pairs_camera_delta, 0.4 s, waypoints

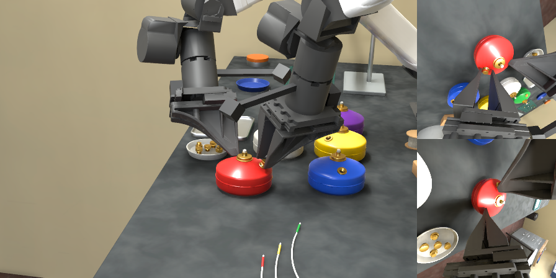R 40 15 1067, 9 96 -28, 10 -29 -95, 0. L 84 27 1021, -14 78 61, -41 -61 68, 21. Camera 454, 1 -93 -37

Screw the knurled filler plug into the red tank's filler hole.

R: rotation rx=-0.1 ry=+0.0 rz=+0.0 | L: position x=+2 y=+1 z=-2 rotation rx=+14.3 ry=-27.2 rz=-15.6 grip=-1
